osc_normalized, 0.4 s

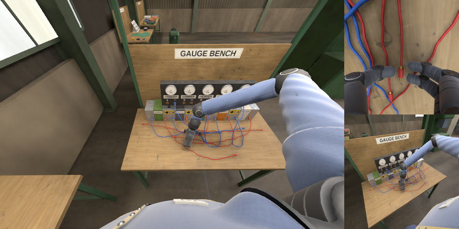R 607 -204 19, 5 12 -99, -94 35 0, 23, tips 0 -24 159, 15 21 160, -15 22 160. Base. Camera 136 -18 882, 67 -9 -74, -14 -99 0

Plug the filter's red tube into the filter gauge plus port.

[-0.001, -0.001, -0.083, 0.000, 0.000, 0.000, 0.77, 0.000, 0.025, -0.001, 0.000, -0.026, -0.001, 0.000, -0.023, -0.001, 0.000, 0.000, 0.000]
